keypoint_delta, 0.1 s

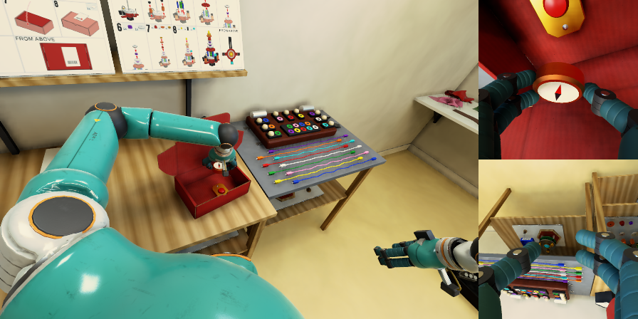R 475 506 278, -3 89 46, -93 15 -35, 36, tips 0 -27 145, 12 26 147, -12 26 146. L 15 600 619, -3 91 40, -98 5 -17, 45, tips 0 33 145, 12 -30 147, -12 -28 146. Base. Camera 701, 10 66 74, 99 -15 0

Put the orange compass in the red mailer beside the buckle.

R500500500504499501496500498t500500500i500500500m500500500 L500508502514499503485500498t500485496i500513497m500510498 B500500500
